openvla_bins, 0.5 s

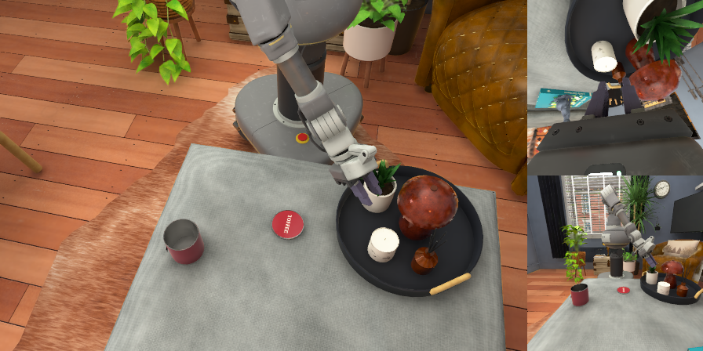R 254 46 1054, 53 73 44, 68 -67 29, 28. Camera 1087, -5 -57 -82

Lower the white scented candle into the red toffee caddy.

127 162 134 105 98 89 75
